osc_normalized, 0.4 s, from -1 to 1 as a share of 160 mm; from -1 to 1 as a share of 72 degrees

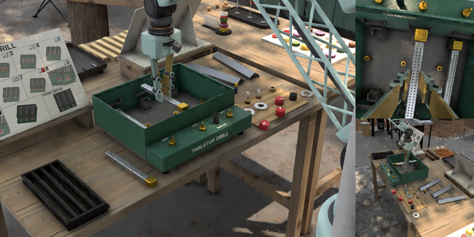R 919 -77 148, -1 1 -100, 0 100 1, 23. Base. Camera -400 969 1043, 66 -55 -51, -65 -76 -2

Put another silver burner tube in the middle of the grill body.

[0.007, -0.029, -0.168, 0.000, 0.000, 0.000, 1.00, 0.000, 0.000, 0.000]
